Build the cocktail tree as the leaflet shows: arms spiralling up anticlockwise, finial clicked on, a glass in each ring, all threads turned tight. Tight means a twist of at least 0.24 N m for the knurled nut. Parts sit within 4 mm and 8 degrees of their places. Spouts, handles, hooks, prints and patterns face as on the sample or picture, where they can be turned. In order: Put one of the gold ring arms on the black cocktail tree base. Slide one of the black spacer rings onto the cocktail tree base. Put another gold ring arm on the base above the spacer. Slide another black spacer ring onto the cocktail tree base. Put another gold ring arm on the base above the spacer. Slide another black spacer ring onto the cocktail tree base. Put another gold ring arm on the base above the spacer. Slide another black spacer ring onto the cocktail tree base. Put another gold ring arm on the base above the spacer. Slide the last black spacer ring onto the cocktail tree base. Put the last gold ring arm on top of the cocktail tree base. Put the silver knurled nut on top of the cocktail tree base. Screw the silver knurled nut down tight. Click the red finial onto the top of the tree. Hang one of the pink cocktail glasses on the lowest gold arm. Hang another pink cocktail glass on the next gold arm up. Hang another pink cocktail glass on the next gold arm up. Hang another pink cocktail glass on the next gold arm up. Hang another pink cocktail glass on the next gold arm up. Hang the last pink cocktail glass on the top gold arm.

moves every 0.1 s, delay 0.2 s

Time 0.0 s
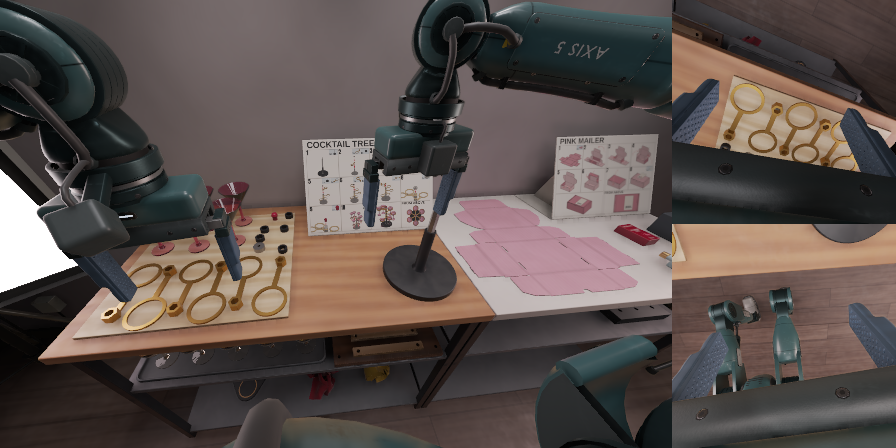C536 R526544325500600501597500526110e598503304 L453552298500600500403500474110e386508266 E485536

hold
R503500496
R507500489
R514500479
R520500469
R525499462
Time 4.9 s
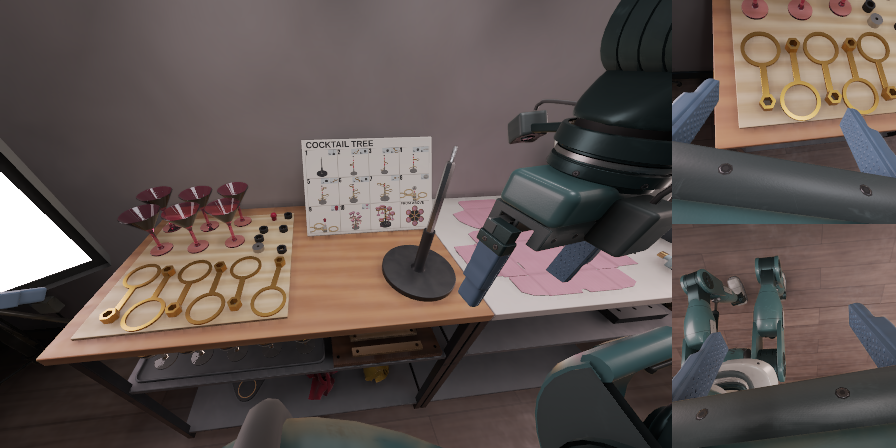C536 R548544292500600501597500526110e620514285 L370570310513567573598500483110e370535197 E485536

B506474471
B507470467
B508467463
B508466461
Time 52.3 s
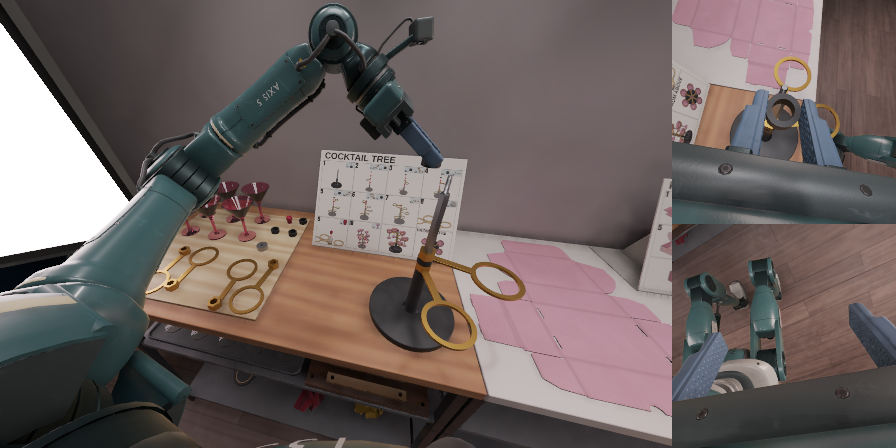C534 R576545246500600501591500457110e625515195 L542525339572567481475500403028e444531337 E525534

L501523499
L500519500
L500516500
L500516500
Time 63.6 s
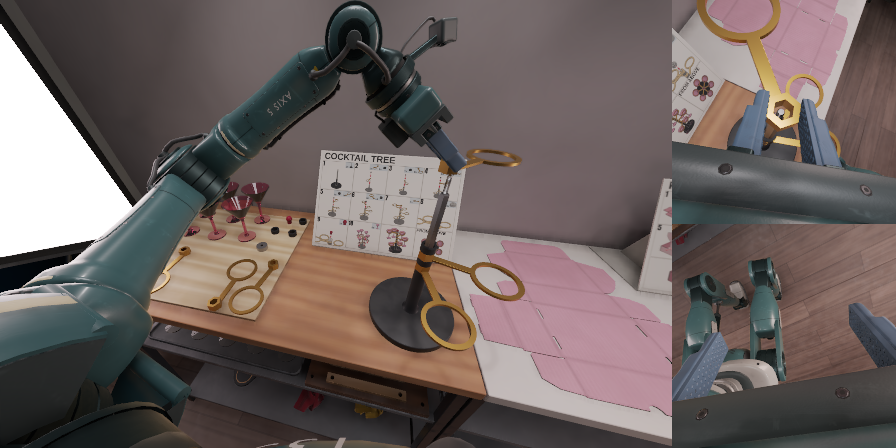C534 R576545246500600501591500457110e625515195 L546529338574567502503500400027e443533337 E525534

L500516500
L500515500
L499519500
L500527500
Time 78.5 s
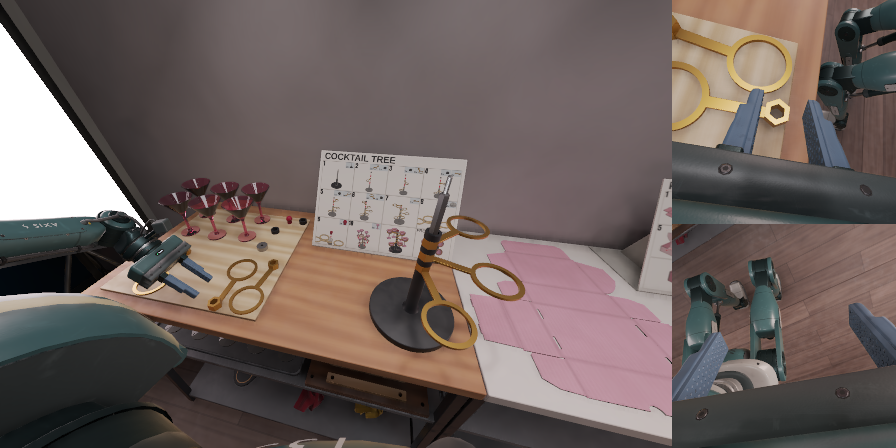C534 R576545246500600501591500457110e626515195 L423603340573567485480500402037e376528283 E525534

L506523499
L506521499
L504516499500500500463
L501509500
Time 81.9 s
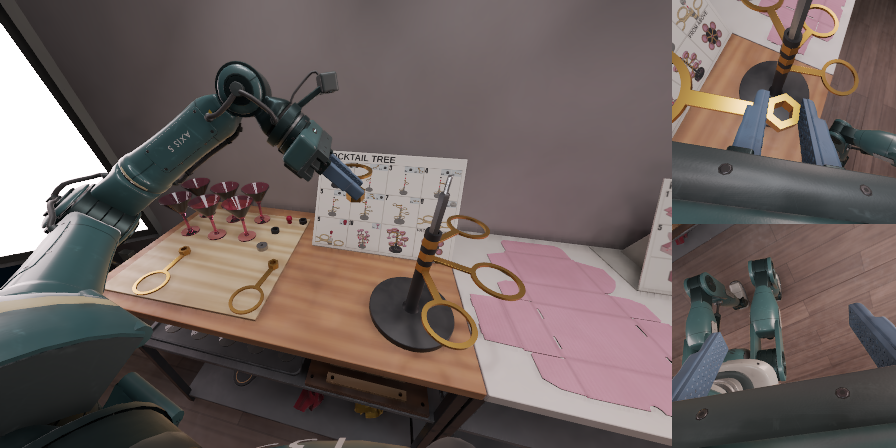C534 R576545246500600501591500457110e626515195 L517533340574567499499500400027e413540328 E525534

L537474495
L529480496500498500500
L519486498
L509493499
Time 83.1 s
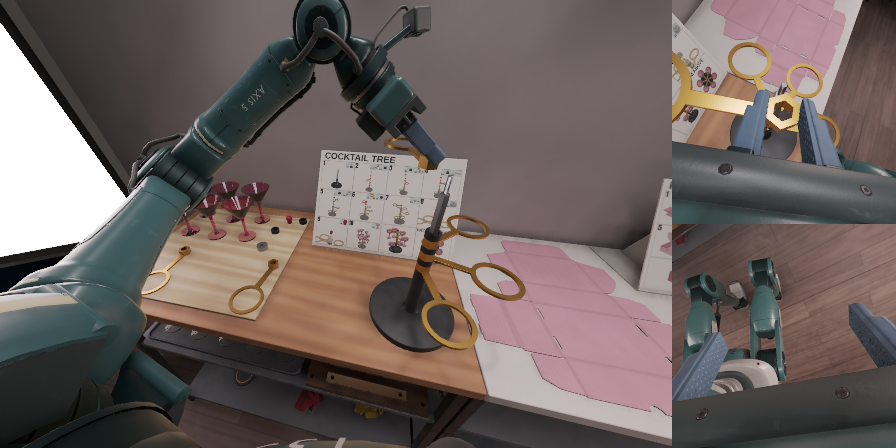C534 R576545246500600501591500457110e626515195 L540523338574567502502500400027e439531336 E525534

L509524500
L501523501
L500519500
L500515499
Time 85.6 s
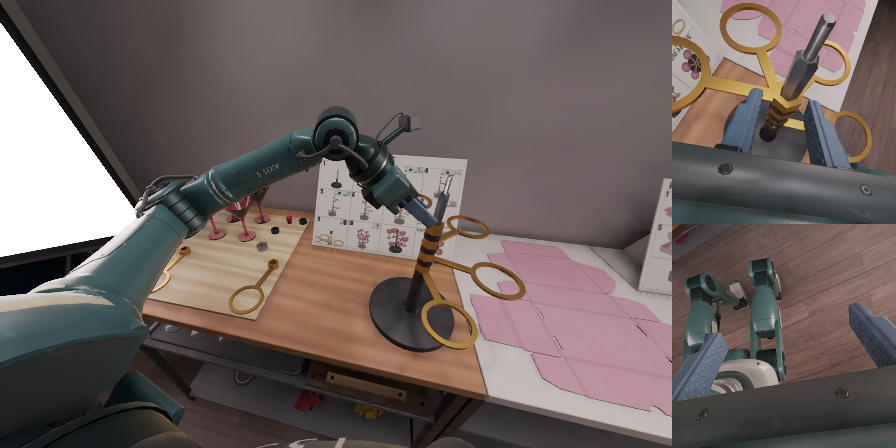C534 R576545246500600501591500457110e625515195 L535548341575566507509500400038e428544334 E525534

L461508537500487501500
L461509539500487500500
L461512540500486500500
L463514540500486500500
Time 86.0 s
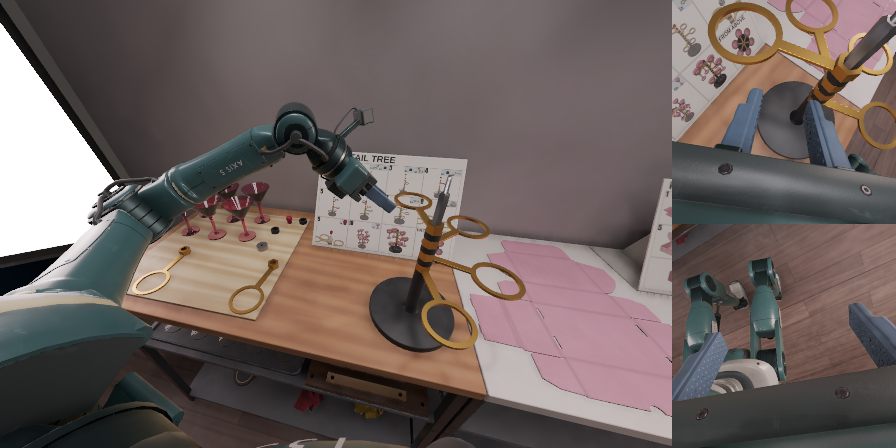C534 R576545246500600501591500457110e626515195 L518552357571567521529500404038e414545328 E525534

L464517540500486500500
L466518541500485500500e482499488
L467521541500484501500
L468522541500485501500
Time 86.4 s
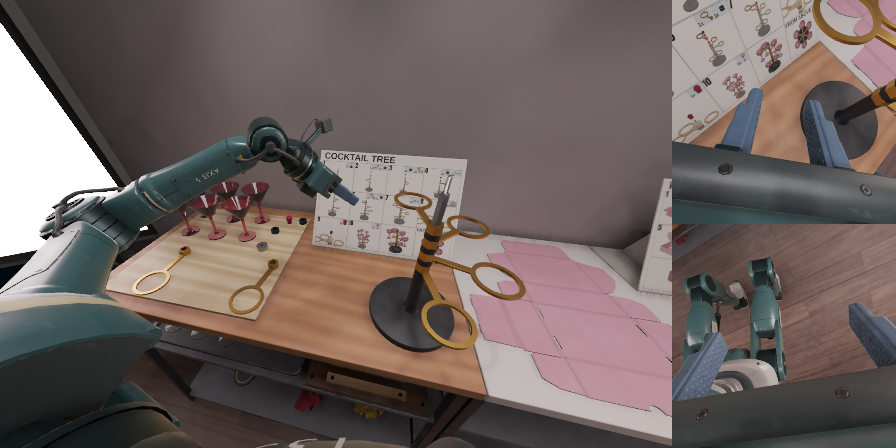C534 R576545246500600501591500457110e626514195 L502559375565567537550499413038e404545322 E525534

L469525541500484500500
L471526540500484500500
L471527541500484500500
L472528541500483500500
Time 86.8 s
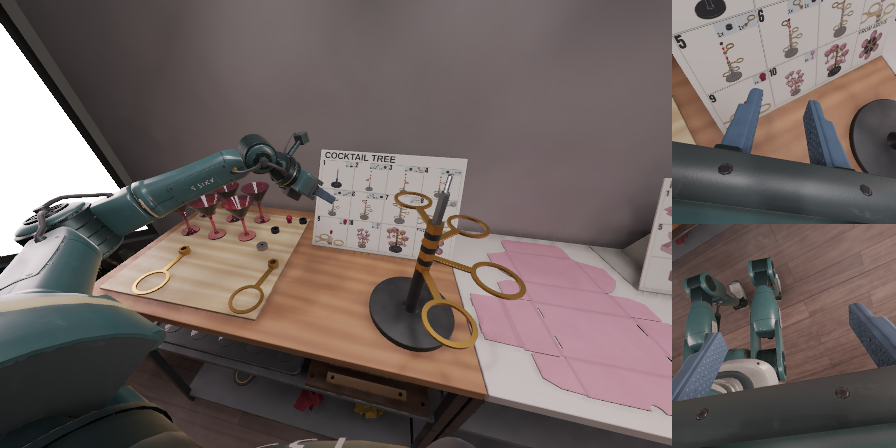C534 R576545246500600501591500457110e626514195 L490569391555567549567499426038e401547320 E525534

L474529540500483500500
L474530540500483500500
L475530540500482500500
L477532539500482500500
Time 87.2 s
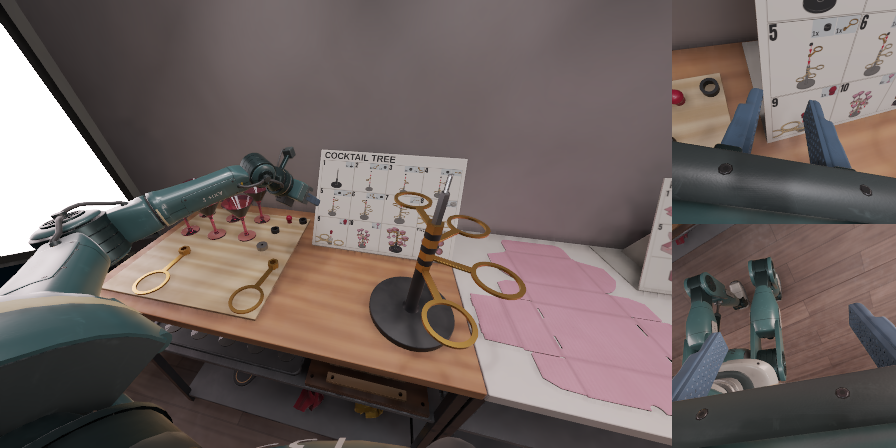C534 R576545246500600501591500457110e625514195 L478581409541567561583499445038e404551321 E525534

L479533538501482501500
L483532534501483500500
L489526526500487500500
L494518517500491500500
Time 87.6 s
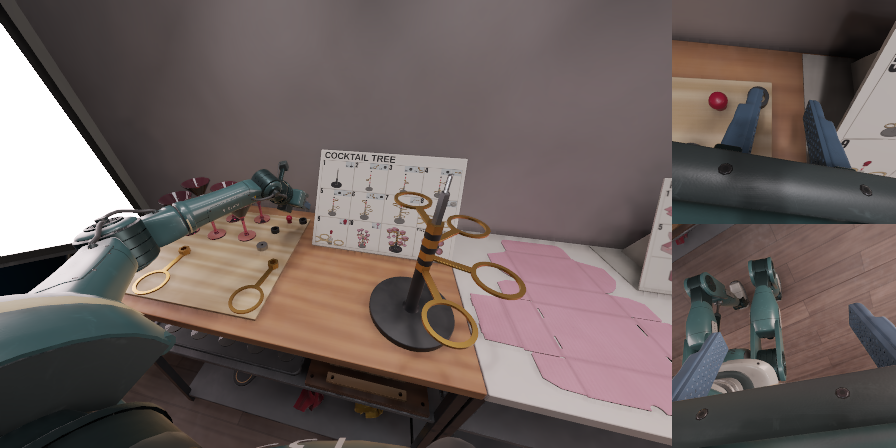C534 R576545246500600501591500457110e625514195 L468596426523567570595500469038e413557326 E525534

L498509508
hold
hold
hold
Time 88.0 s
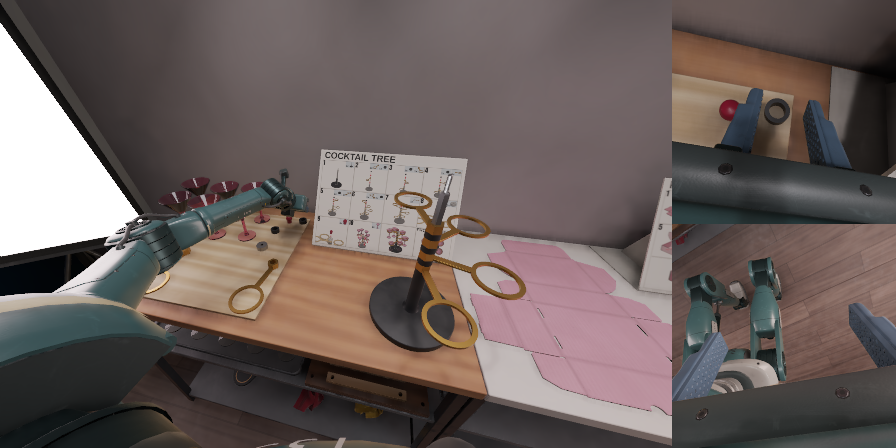C534 R576545246500600501591500457110e625514195 L467601431518567572597500477038e418559327 E525534

hold
hold
L500499500
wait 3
L501509503
L501519505
L502525506
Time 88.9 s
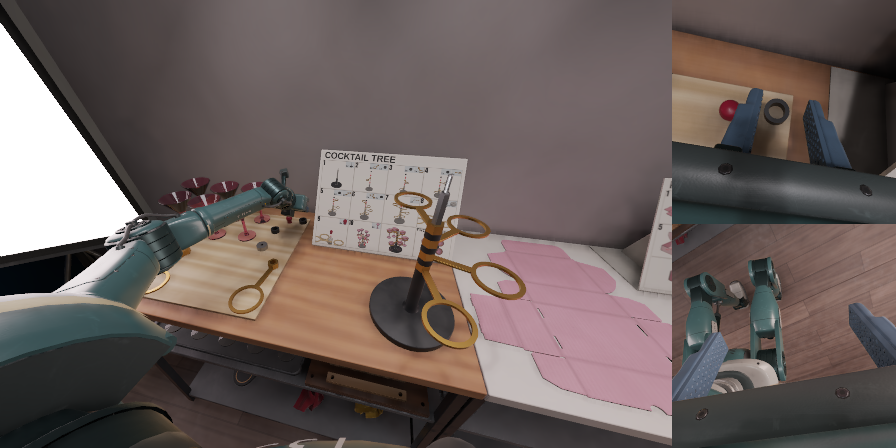C534 R576545246500600501591500457110e625514195 L467601431518567572597500477038e418559328 E525534

L502525507500499500500
L501521506
L501516504500500500462
L500508501
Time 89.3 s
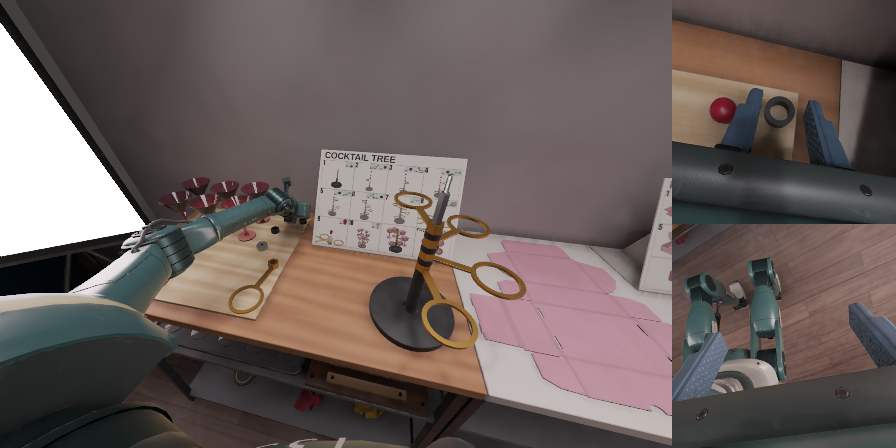C534 R576545246500600501591500457110e625514195 L468611433517567572597500477038e424563328 E525534

hold
L500500500
hold
hold
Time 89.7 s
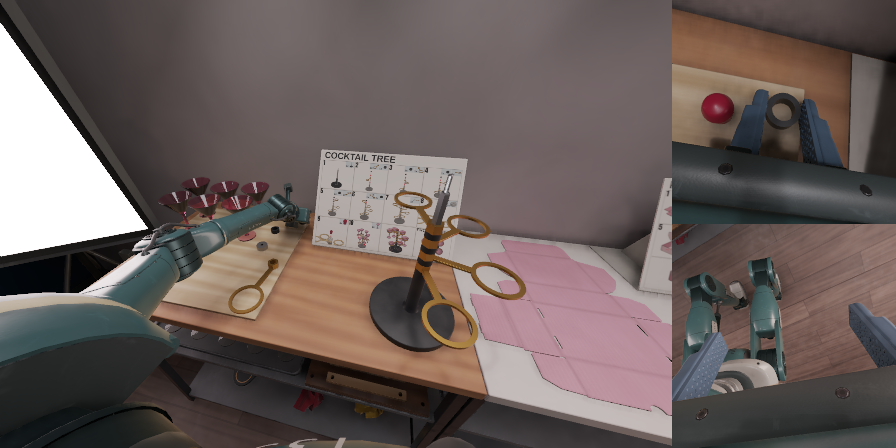C534 R576545246500600501591500457110e625514195 L468614434517567572597500477028e425564329 E525534

hold
L500491500e498493502
L501480500500501500500
L501466500500507500500
L502457498500514500500
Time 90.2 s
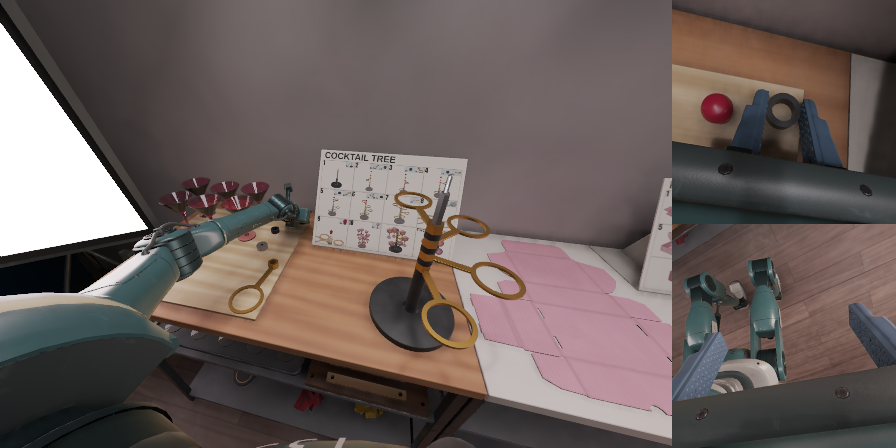C534 R576545246500600501591500457110e626515195 L468612434517567572597500477028e424562329 E525534

L507452490500518500500
L512453481500518500500
L516455474500518500500
L518460468500518500500
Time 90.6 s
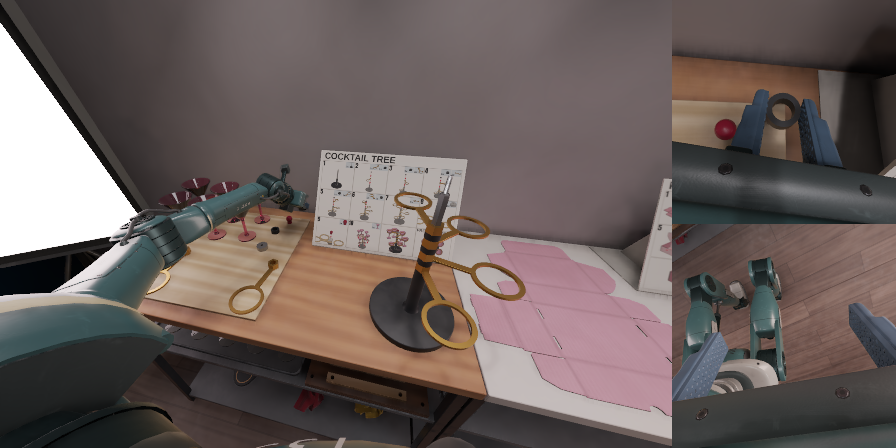C534 R576545246500600501591500457110e626515195 L471590430534567566589500454028e416555328 E525534

L519463465500518500500
L520465462500518500500
L522465460500518500500
L522467460500518500500
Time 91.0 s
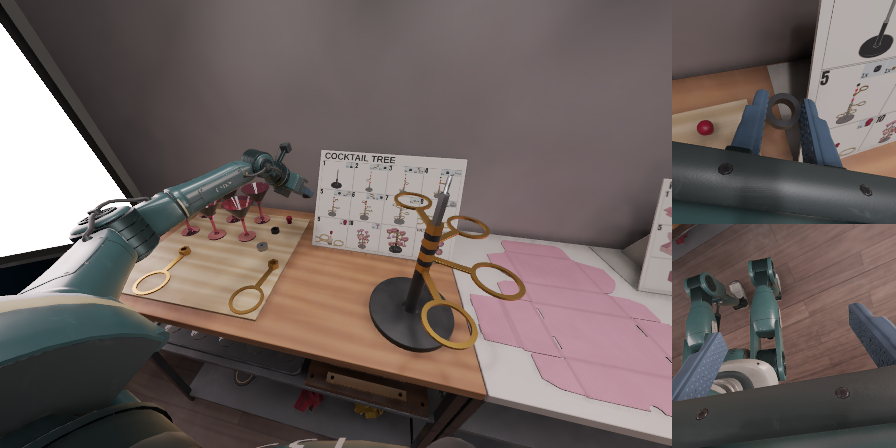C534 R576545246500600501591500457110e626515195 L478575417549567556575500434028e408550325 E525534

L522469460499517500500
L523469459499517500500
L525470459500517500500
L526472460500517500500
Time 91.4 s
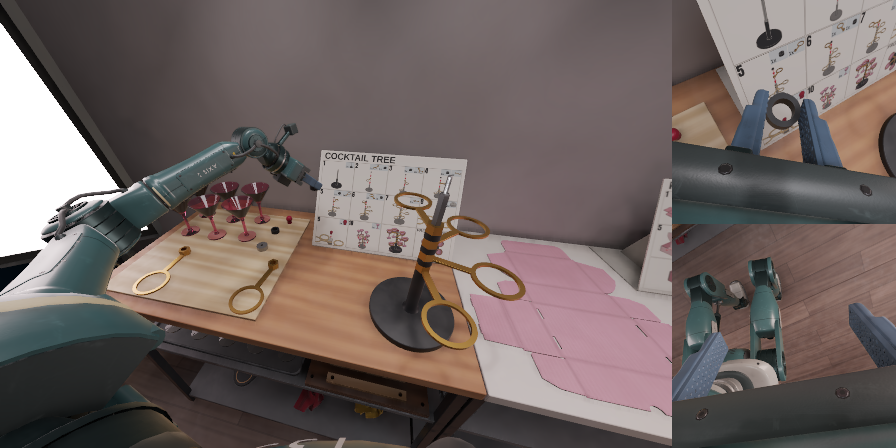C534 R576545246500600501591500457110e626515195 L489559397563567539552500415028e406546323 E525534

L527473460499517500500
L528473460499516500500
L529475460500516500500e512492508
L530476460500516500500e516491510
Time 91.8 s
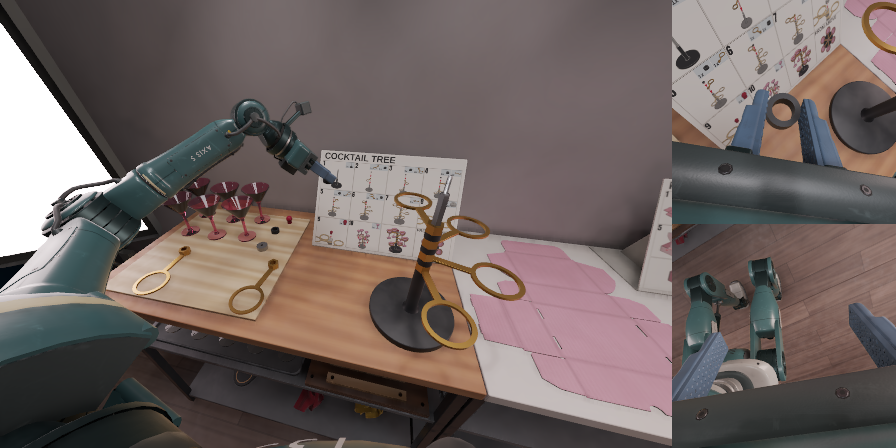C534 R576545246500600501591500457110e626515195 L499548381570567524532500405028e409543326 E525534

L531478460500516500500e519491511
L533479461500515499500
L533479461499515499500
L532479461499515500500
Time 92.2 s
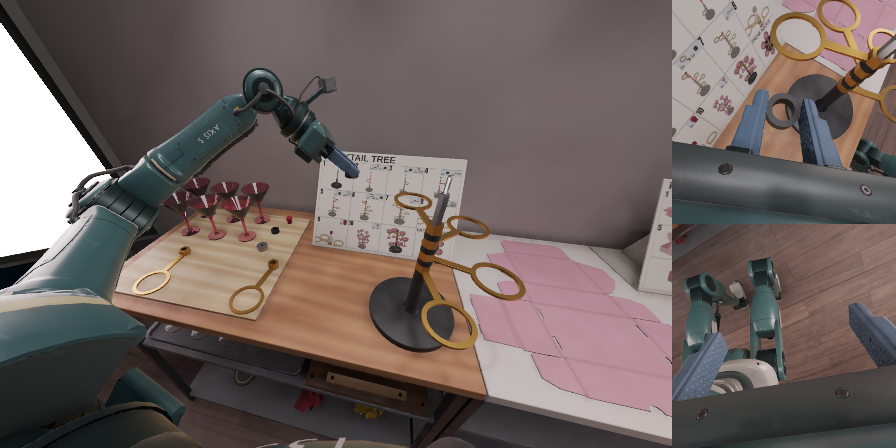C534 R576545246500600501591500457110e626515195 L515537361574567504506500400028e417540330 E525534

L532478464500515500500
L530478467500513500500
L523482476500510500500
L516487486500507499500
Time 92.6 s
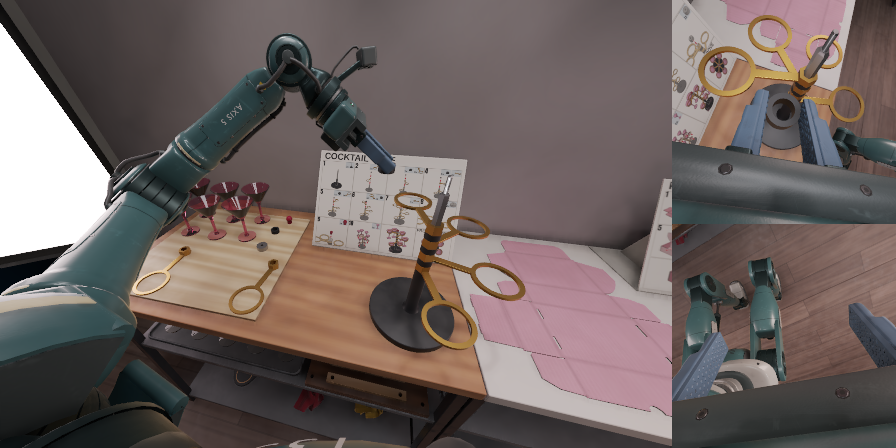C534 R576545246500600501591500457110e626515195 L527528347573567489486500401028e431535335 E525534

L508493493
L502498498500501500500
hold
hold
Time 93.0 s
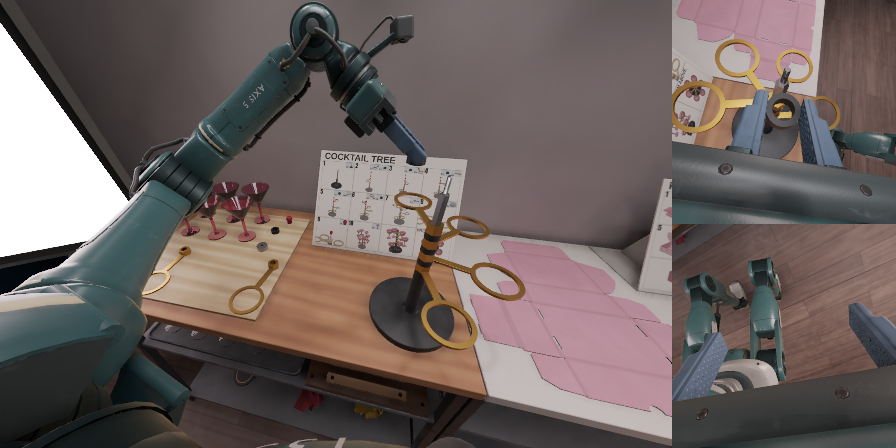C534 R576545246500600501591500457110e625515195 L533523341572567483477500403028e436533336 E525534

hold
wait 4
L508501498
L517502496
L527503493
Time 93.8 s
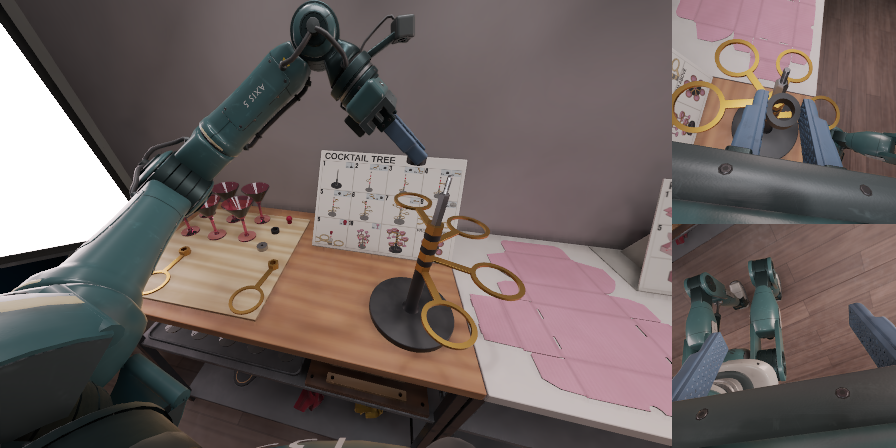C534 R576545246500600501591500457110e626515195 L533524341572567483477500403028e437533336 E525534

L531505493
L523513495
L512521497
L504523499
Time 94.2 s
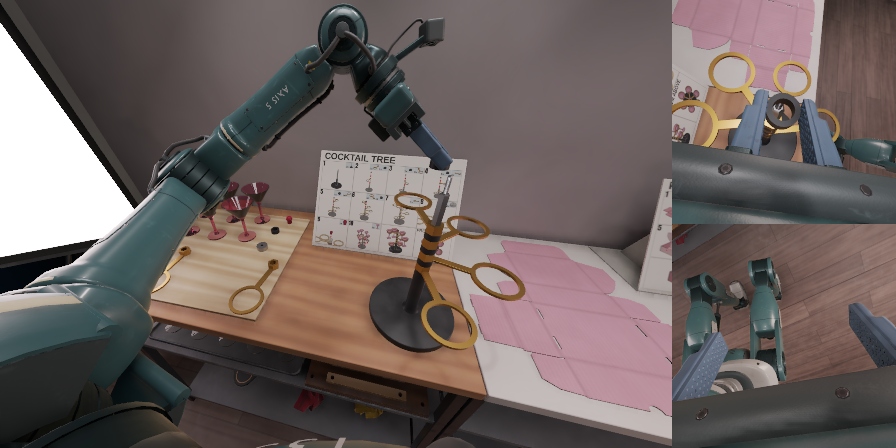C534 R576545246500600501591500457110e625515195 L545526338572567483477500403028e445533337 E525534

L500520500
L500516500
L500514500
L500517500
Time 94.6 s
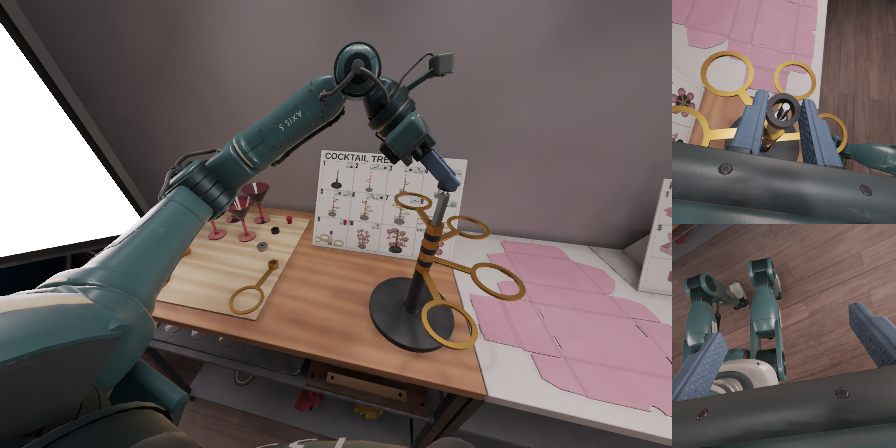C534 R576545246500600501591500457110e626515195 L546535337572567483477500403028e443538337 E525534

L500522500
L500525500
L500526500
L500521500
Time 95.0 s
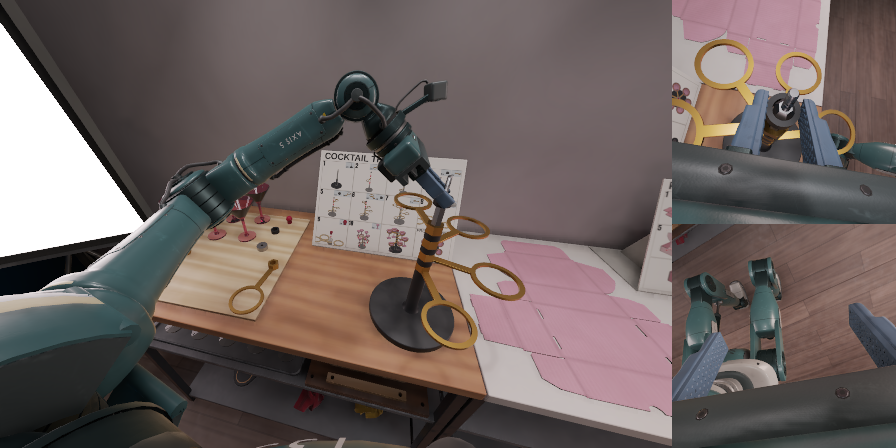C534 R576545246500600501591500457110e626515195 L547544337572567483477500403028e441543337 E525534

L500514500
L499507500
hold
hold
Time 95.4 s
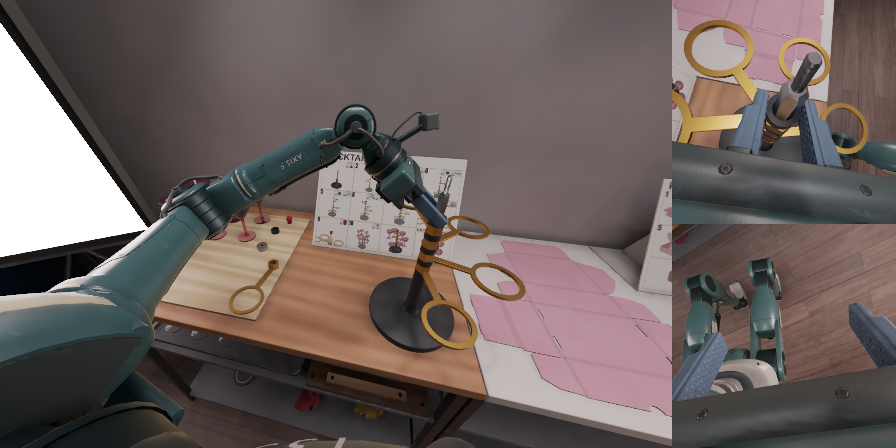C534 R576545246500600501591500457110e626515195 L546551337573567483477500403028e440547336 E525534

hold
L500502500500500501510
L500502501500500501509
hold
L500499500
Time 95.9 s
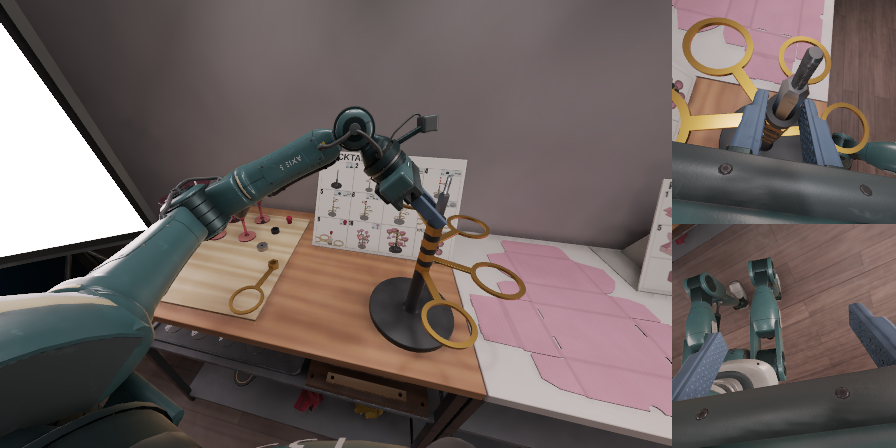C534 R576545246500600501591500457110e626515195 L546552337572567483477500403036e440547336 E525534

L494494501
L486488503500499500500
L478486506500495500500
L471488509500491500500
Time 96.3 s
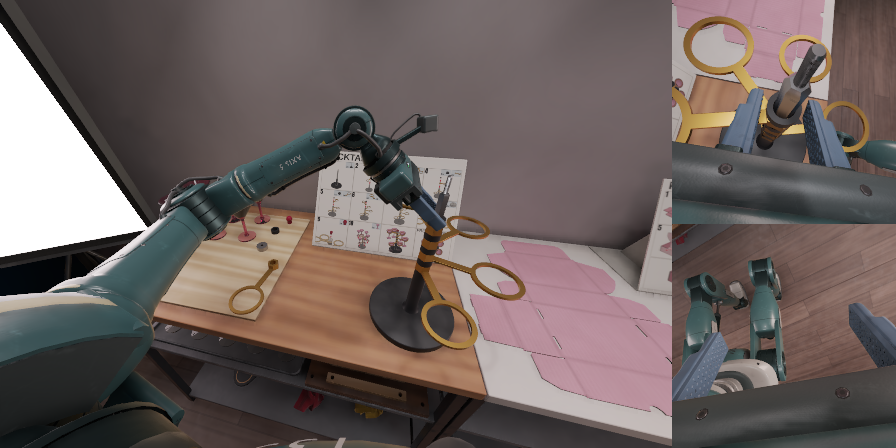C534 R576545246500600501591500457110e625515195 L544550338572567483477500403037e437546336 E525534

L462498513500487500500
L455508516500483500500
L453513517500482500500
L453515517500482500500
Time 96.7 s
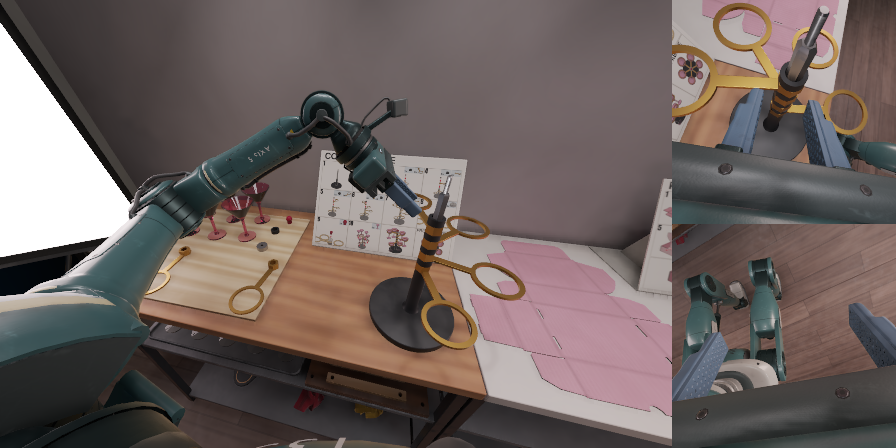C534 R576545246500600501591500457110e626515195 L527548344574567498497500400037e421545332 E525534

L452515518500482501500e454496472
L452516518499482501500e457493469
L452517517499482500500
L452517516500482500500
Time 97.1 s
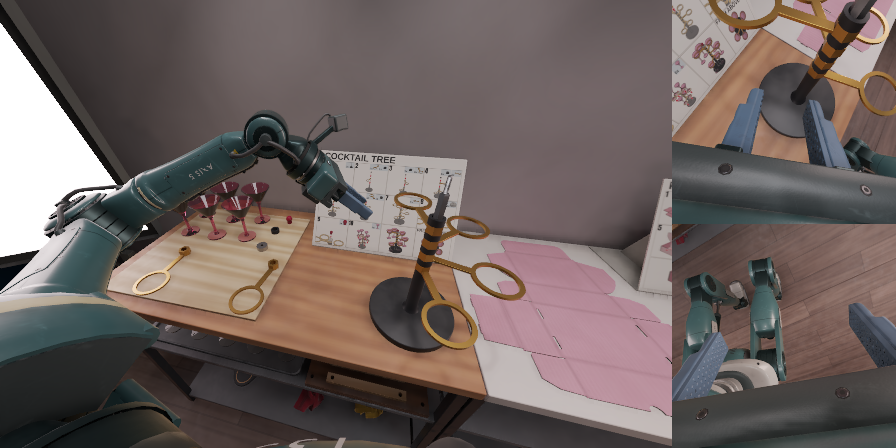C534 R576545246500600501591500457110e626514195 L508554351572567516522500402037e400544319 E525534

L452517516500482501500
L452517517500482501500
L452517517500482500500
L451517516500481500500
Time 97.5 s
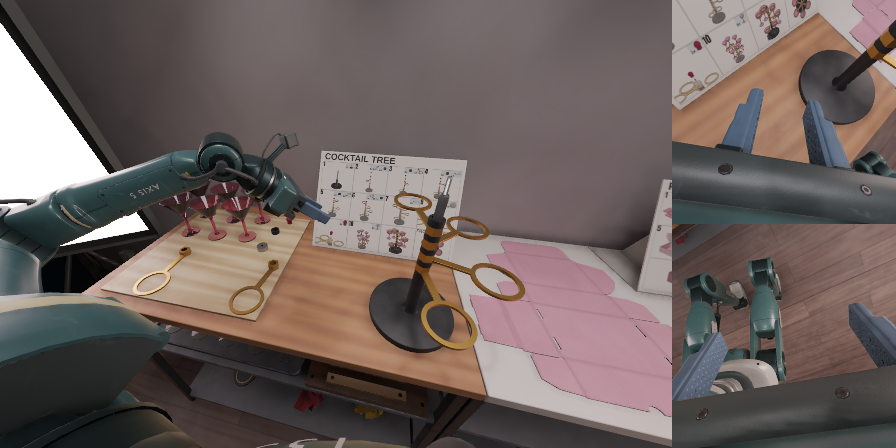C534 R576546246500600501591500457110e626515195 L487562358565568535548500412037e385540303 E525534

L451517516500481500500e484487468
L452517516500482500500
L450517516500482500500
L450518515499482501500
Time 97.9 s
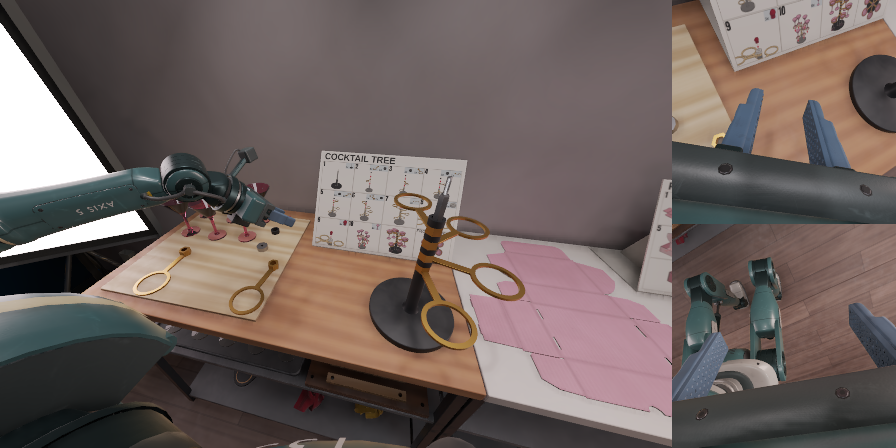C534 R576545246500600501590500457110e626515195 L465569365552567552571500430037e377533288 E525534

L451518514500482501500
L450518515500481500500
L450518514500481500500
L450518514500481500500
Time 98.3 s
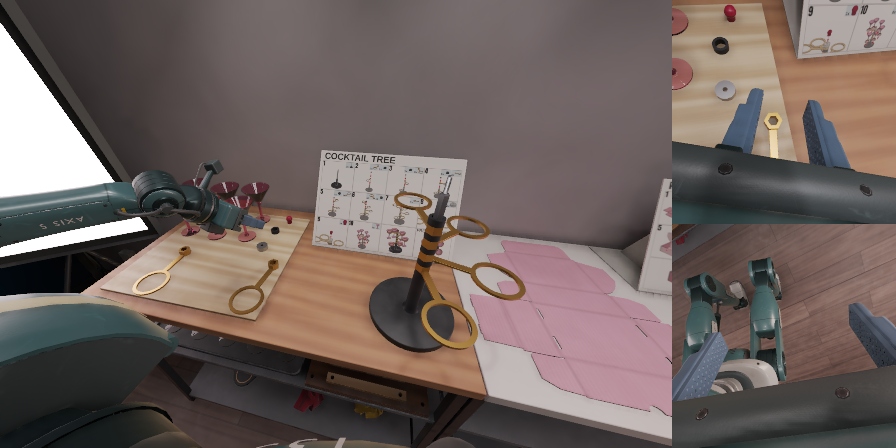C534 R576545246500600501591500457110e626515195 L443577372536567565588500452037e375528279 E525534

L450518513500482500500
L450518513500482500500
L449518513500481500500
L449518513500481500500
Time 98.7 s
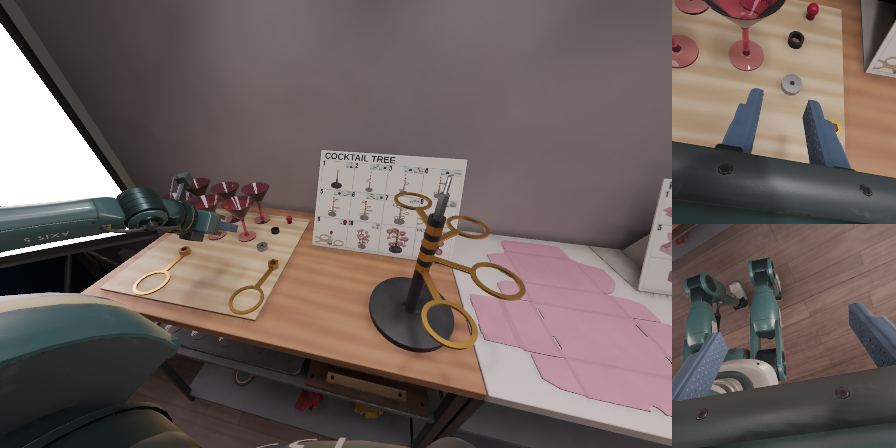C534 R576545246500600501591500457110e626515195 L418586378514568572598499482037e375526277 E525534

L450518512500482501500
L450519511500482501500
L452518510500482500500
L455516509500483500500
